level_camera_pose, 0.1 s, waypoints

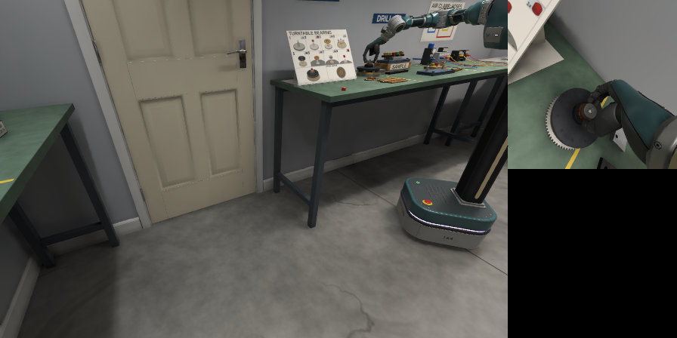R 742 163 1656, 1 100 0, -64 0 77, 35, tips 15 22 125, 24 72 126, 6 71 126, -10 41 59, -22 40 54. Base. Camera 1100, -1 50 87, 100 2 0
R686541664501600500436500577035t500500500i500500500m500500500r500500500l500500500 B500500500

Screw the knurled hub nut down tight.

R685541664500600500418500557040t500498500i500502500m500502500r500499503l501499502
